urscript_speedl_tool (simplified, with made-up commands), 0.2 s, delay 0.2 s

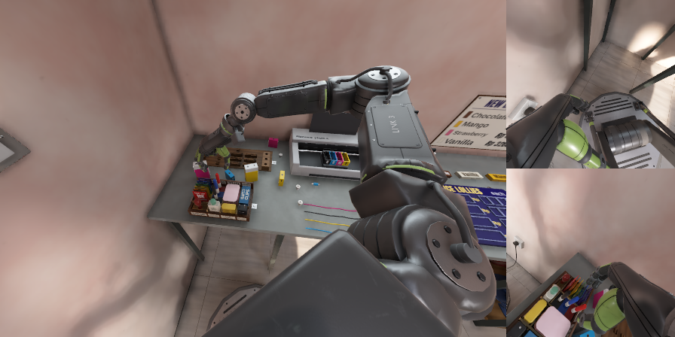R -126 414 383, -1 100 -5, -100 -1 -5, 52, tips 15 13 124, 24 81 126, 7 81 125, -10 41 65, -22 40 58. L -205 788 -106, 67 74 -4, 53 -52 -67, 96, tips 15 12 123, 21 -106 124, 4 -106 125, -13 -107 122, -28 -104 102. Base. Head -33 48. Camera 1419, 0 74 67, 100 0 0

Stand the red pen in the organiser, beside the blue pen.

right: speedl(in_tool([0.098, -0.029, -0.074, 0.00, 0.00, 0.00]), a=5)
right: rq_move(110)
right: set_thumb([0.000, 0.000, 0.000])
right: set_index([0.000, 0.000, 0.000])
right: set_middle([0.000, 0.000, 0.000])
right: set_ring([0.000, 0.000, 0.000])
right: set_little([0.004, 0.001, 0.005])
left: speedl(in_tool([0.000, 0.002, 0.000, 0.00, 0.00, 0.00]), a=5)
left: rq_move(0)
left: set_thumb([0.000, 0.000, 0.000])
left: set_index([0.000, 0.000, 0.000])
left: set_middle([0.000, 0.000, 0.000])
left: set_ring([0.000, 0.000, 0.000])
left: set_little([0.000, 0.000, 0.000])
set_base([0.000, 0.000, 0.00])
set_head([0.00, 0.00])
